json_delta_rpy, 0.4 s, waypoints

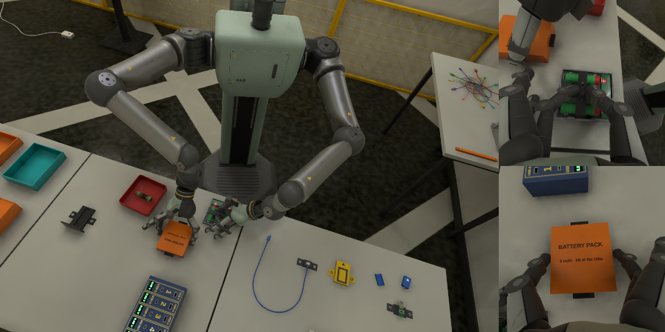R 631 -268 26, 61 -20 -77, -32 -95 -1, 98, tips 0 -59 145, 23 102 129, 0 57 147, -23 102 129. L 553 -120 38, -23 -68 -69, -95 31 1, 6, tips 0 13 145, 23 -78 145, 0 -11 147, -23 -78 145. Base. Camera 975 -137 969, -56 11 -82, 5 99 11

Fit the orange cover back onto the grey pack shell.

{"right": {"position": {"x": -0.1, "y": -0.1, "z": 0.1}, "rotation": {"roll": -0.2, "pitch": 0.2, "yaw": -0.3}, "grip": 0.69, "thumb": {"thumb_x": 0.0, "thumb_y": 4.5, "thumb_z": 0.1}, "index": {"index_x": 0.0, "index_y": 0.7, "index_z": 0.1}, "middle": {"middle_x": 0.0, "middle_y": -7.9, "middle_z": 0.0}, "ring": {"ring_x": 0.0, "ring_y": -0.1, "ring_z": 0.1}}, "left": {"position": {"x": 2.5, "y": 6.1, "z": 17.0}, "rotation": {"roll": 0.1, "pitch": -0.4, "yaw": -0.3}, "grip": 0.20, "thumb": {"thumb_x": 0.0, "thumb_y": 10.9, "thumb_z": 0.1}, "index": {"index_x": 0.0, "index_y": -17.2, "index_z": -9.1}, "middle": {"middle_x": 0.0, "middle_y": -9.9, "middle_z": 0.0}, "ring": {"ring_x": 0.0, "ring_y": -16.1, "ring_z": -9.1}}, "base": {"forward": 0.0, "left": -0.4, "turn_left": 0.0}}
